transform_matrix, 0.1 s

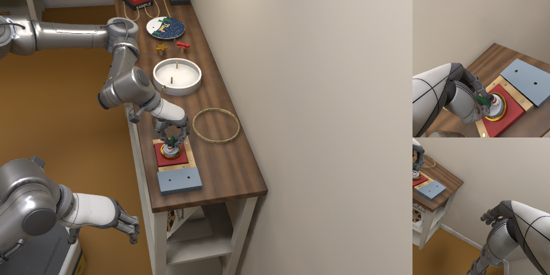R 570 -255 204, 0 0 -100, 94 34 0, 104, tips 9 -10 133, 25 112 135, 7 113 135, -11 113 131. L 635 156 65, 0 0 -100, -97 -23 0, 12, tips 16 -35 133, 26 -64 135, 6 -62 135, -11 -47 60. Camera 793 -674 995, -5 68 -73, 98 16 8
right matrix: -0.339 0.941 0.000 0.570 0.941 0.339 0.004 -0.255 0.004 0.001 -1.000 0.204; gripper: 0.104; thumb: 0.009 -0.010 0.133; index: 0.025 0.112 0.135; middle: 0.007 0.113 0.135; ring: -0.011 0.113 0.131
left matrix: 0.225 -0.974 0.003 0.635 -0.974 -0.225 0.001 0.156 0.000 -0.003 -1.000 0.065; gripper: 0.012; thumb: 0.016 -0.035 0.133; index: 0.026 -0.064 0.135; middle: 0.006 -0.062 0.135; ring: -0.011 -0.047 0.060

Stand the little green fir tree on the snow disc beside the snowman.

right matrix: -0.339 0.941 -0.001 0.571 0.941 0.339 0.003 -0.255 0.004 0.000 -1.000 0.204
left matrix: 0.225 -0.974 -0.002 0.633 -0.974 -0.225 0.001 0.157 -0.002 0.002 -1.000 0.054; gripper: 0.000; thumb: 0.015 -0.049 0.129; index: 0.024 -0.055 0.132; middle: 0.006 -0.057 0.133
